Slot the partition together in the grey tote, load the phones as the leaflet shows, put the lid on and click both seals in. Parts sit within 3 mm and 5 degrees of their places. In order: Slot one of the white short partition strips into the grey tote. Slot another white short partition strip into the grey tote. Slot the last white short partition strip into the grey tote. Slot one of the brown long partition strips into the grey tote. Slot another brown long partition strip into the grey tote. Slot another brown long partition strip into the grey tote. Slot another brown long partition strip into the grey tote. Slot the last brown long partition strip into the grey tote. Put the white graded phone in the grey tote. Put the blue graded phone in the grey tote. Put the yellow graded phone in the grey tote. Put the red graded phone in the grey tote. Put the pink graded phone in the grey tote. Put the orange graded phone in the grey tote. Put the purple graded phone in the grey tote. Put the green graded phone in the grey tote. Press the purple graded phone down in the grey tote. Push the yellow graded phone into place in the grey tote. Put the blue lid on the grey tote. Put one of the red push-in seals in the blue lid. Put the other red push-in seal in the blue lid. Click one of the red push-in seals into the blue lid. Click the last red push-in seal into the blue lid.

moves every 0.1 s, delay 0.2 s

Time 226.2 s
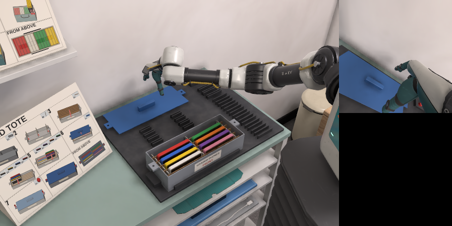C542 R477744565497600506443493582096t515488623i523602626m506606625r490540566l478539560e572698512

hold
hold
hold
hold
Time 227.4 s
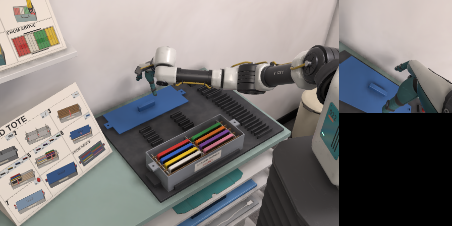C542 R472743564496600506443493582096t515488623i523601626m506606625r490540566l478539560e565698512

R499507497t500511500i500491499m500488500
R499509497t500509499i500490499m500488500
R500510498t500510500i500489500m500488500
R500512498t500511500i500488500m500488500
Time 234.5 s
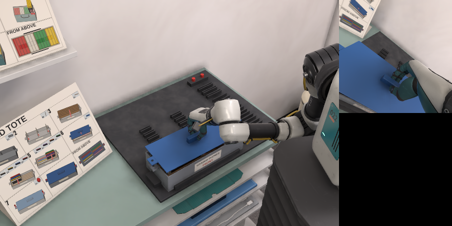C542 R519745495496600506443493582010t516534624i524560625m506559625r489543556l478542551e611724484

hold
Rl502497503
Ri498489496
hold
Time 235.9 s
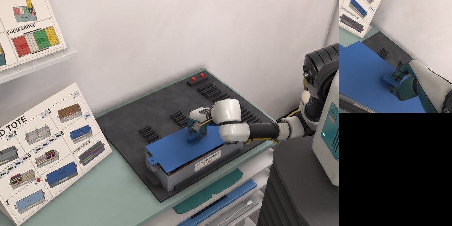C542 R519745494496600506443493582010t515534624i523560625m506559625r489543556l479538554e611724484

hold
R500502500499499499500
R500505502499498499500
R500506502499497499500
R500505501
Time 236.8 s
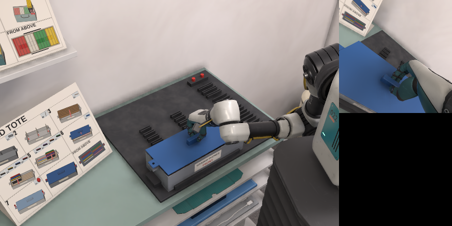C542 R519748495497600504440494580010t515534624i523560625m506559625r489543556l479538554e612722487

hold
hold
R499501499t501519493i499492497m500490496l500500501
Rt500507498i500497499m500497499l500500501
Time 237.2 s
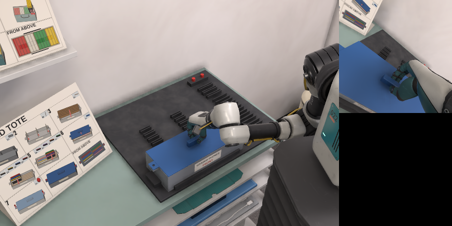C542 R519750495496600504440494580010t515534624i523560625m506559625r489543556l479538554e613722486

Rt500499500i500501500m500501500l501500500
Rt500497500i500503500m499503500l501500500
Rt500495500i500505500m500505500
Rt500493500i500508500m500508500r500498503l500500502
Rt500495500i500504500m501505500r500499503
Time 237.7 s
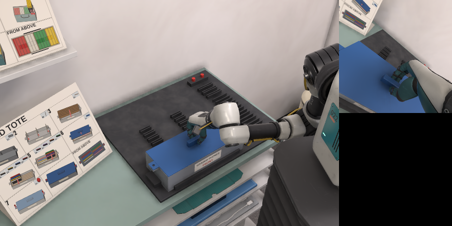C542 R519750495496600504440494580016t515531624i523562625m505562626r489543556l479538554e613722486

Rt500498500r500498506l500501504
Rr500499503
Rl500501503
Rr501498503
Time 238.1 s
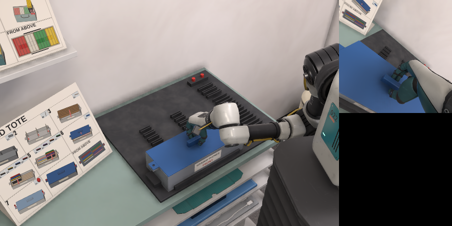C542 R519750495496600504440494580026t515526624i523567625m506567626r490541561l479538557e613722486

hold
R499497499r500499503
R499486501
R497474506r500501501
R491476520500501500500r500501501
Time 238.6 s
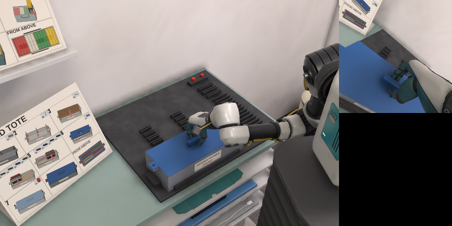C542 R519750495497600504440495580026t515526624i523567625m506567626r490539564l478539559e613722486

R485488536500502500500
R481499547r500500501
R479503550500502500500
R478505552500503500500
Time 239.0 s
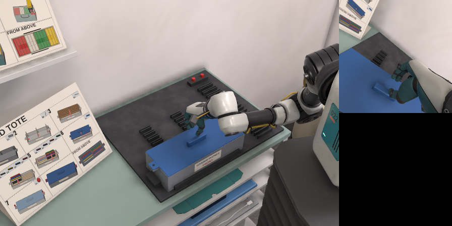C542 R516743502496600504441494581026t515526624i523567625m506567626r490540565l478539559e608714503

R478506553500503500500
R477506555501503500500
R476506557501503500500
R476506557
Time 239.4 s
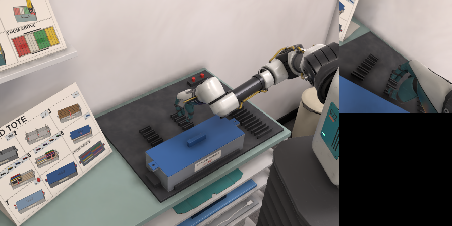C542 R508746523497600504444495583026t515526624i523567625m506567626r490540566l478539559e600687528

R477506557500502500500
R478507557501502501500
R478508557501503501500
R478508557501503500500
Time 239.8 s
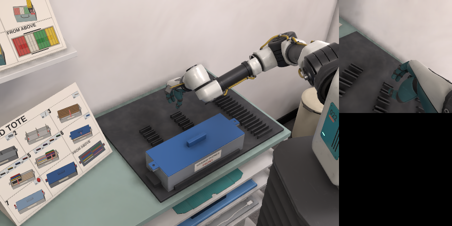C542 R499749545497600504447495584026t515526624i523567625m506567626r490540566l478539559e593682531

R478508555501503500500
R480507549
R485506536
R490503522502500500500
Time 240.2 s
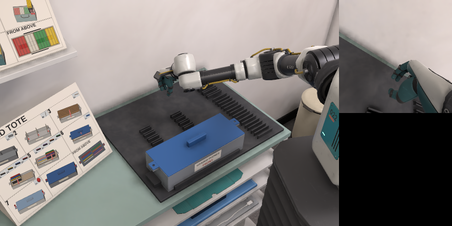C542 R491752568497600504450495587026t515526624i523567625m506567626r490540566l478539559e583693523

R496502508
R499500500501500500500
hold
hold
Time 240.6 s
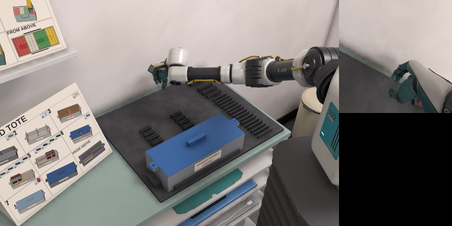C542 R486754579497600505451494587026t515526624i523567625m506567626r490540566l478539559e572696517

hold
hold
R501498498
R502498498
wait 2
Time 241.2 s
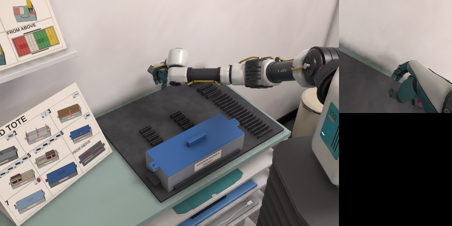C542 R486754579497600505451494587026t515526624i523567625m506567626r490540566l478539559e571696517

hold
Ri500501500
Rt500496501i500506502m500496497
Rt500484502i498519503m499484486
Rt500471501i497529501m499479469
Rt500468498i493530497m499482459
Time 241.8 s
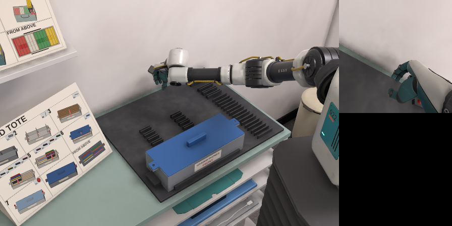C542 R486754579497600505451494587027t515526624i523569625m506567625r490540566l478539559e572696517

Rt500476497i494520496m501492466
Ri495510497m501497484
Rm501499494
Rm500500496
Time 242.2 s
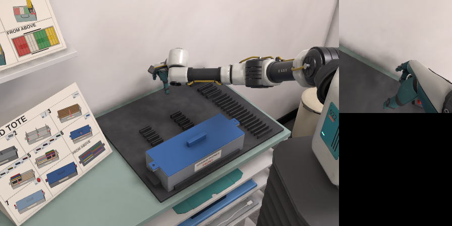C542 R486754579497600505451494587066t515492624i517603625m505544582r490540566l478539559e572696517

Rm500501497
B497498501
B491496502
B484493504
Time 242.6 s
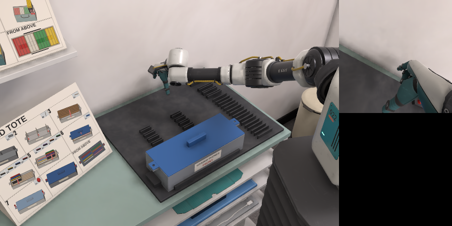C542 R486754579497600505451494587072t515488623i515606624m506543575r490540566l478539559e572696517

R504497500 B478490505
B472486507
B468484508
B463482509
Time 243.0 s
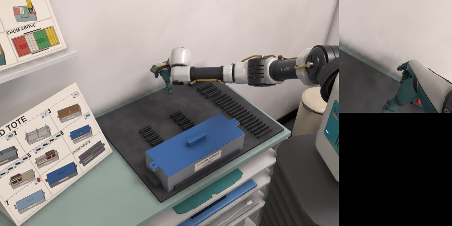C542 R489754581497600505450494587072t515488623i515606624m506544575r490540566l478539559e576696521

B460481509
B457479510
B456478511
B456478511
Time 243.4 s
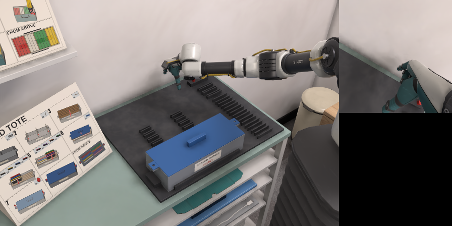C542 R500754589497600505448494585072t515488623i515606624m506544575r490540566l478539559e590696532

B456479510
B458479510
B460480510
B464482509
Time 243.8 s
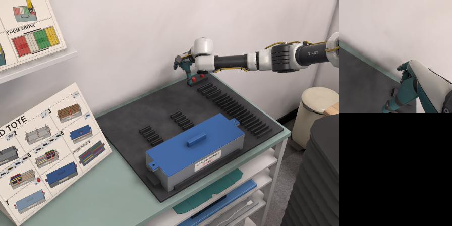C542 R511754597497600505446494584072t515488623i515606624m506544575r490540566l478539559e600696541

B468485507
B473487506
B479490505
B485493504
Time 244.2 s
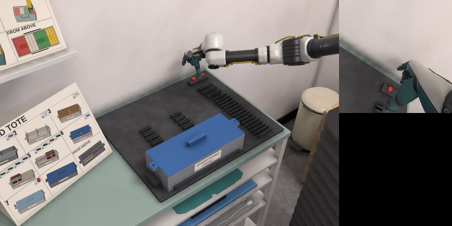C542 R520754604496600505443494582072t515488623i515606624m506544575r490540566l478539559e611696551

B492496502
hold
hold
hold
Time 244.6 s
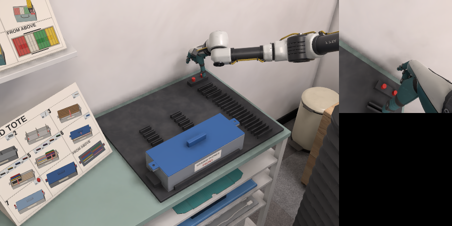C542 R524754608496600505442494582072t515488623i515606624m506544575r490540566l478539559e615696555

hold
hold
R501499500t500508501i500496501
R499500499t500516502i500489502
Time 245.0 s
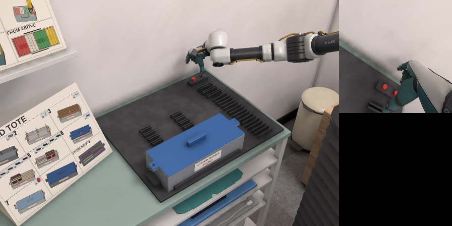C542 R523754607497600505443494582072t515488623i515606624m506544575r490540566l478539559e615696555

R498502499t500515501i500488501
R499503499t500512500i500486500
R499504500t500511500i500489500
R500505500t500514500i500487500
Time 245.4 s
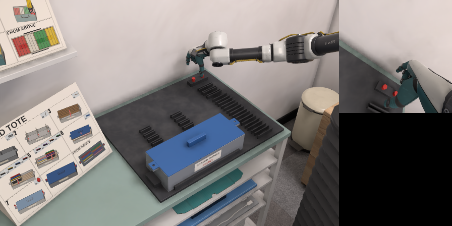C542 R523755608497600505443494582053t515501625i515595626m506544575r490540566l478539559e614697554

R500506499t500513500i500487500
R500506499t500510500i500488500
R500506499t500509500i500488500
R501506499t500501500i500496500
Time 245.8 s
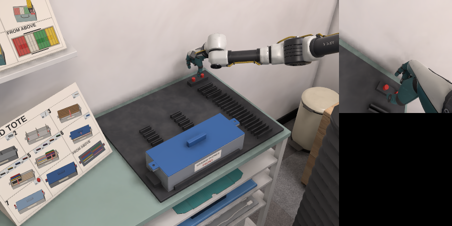C542 R522758608497600505443494582031t515516625i515579625m506544575r490540566l478539559e612698552

R501505499t501516496i502482496m500500498r500501498l501500498
R501504499t500502499i500496499m500500499r499500500l501500500
R501503499t501518495i502482495m500500498r500500499l500500499
R501502499t500496502i499506502m500500501r500500501l500500501
